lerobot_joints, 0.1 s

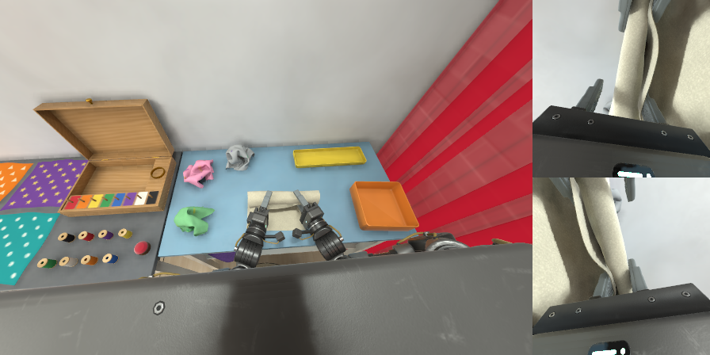R joints 18 37 -100 109 73 -10 -66, 423 -149 74, 93 35 -6, 7 0 100, 26. L joints 9 11 -85 98 60 -11 -82, 419 -42 74, 92 -40 -7, -7 0 -100, 62. Torso joints 766. Base. Head -5 57. Camera 120 -6 688, 54 -5 -84, -9 -100 0
{"right_j1.pos": 18.4, "right_j2.pos": 36.9, "right_j3.pos": -100.2, "right_j4.pos": 109.3, "right_j5.pos": 72.8, "right_j6.pos": -10.3, "right_j7.pos": -66.2, "right_grip.pos": 23, "left_j1.pos": 8.7, "left_j2.pos": 11.0, "left_j3.pos": -84.7, "left_j4.pos": 97.8, "left_j5.pos": 60.2, "left_j6.pos": -11.3, "left_j7.pos": -81.6, "left_grip.pos": 56, "t1.pos": 765.9, "forward.pos": 0.0, "left.pos": 0.0, "turn_left.pos": 0.0, "pan.pos": -4.9, "tilt.pos": 57.0}

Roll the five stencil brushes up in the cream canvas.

{"right_j1.pos": 18.4, "right_j2.pos": 36.9, "right_j3.pos": -100.2, "right_j4.pos": 109.3, "right_j5.pos": 72.9, "right_j6.pos": -10.3, "right_j7.pos": -66.2, "right_grip.pos": 21, "left_j1.pos": 6.8, "left_j2.pos": 12.3, "left_j3.pos": -85.5, "left_j4.pos": 100.4, "left_j5.pos": 61.5, "left_j6.pos": -10.1, "left_j7.pos": -83.5, "left_grip.pos": 56, "t1.pos": 766.0, "forward.pos": 0.0, "left.pos": 0.0, "turn_left.pos": 0.0, "pan.pos": -4.8, "tilt.pos": 57.0}
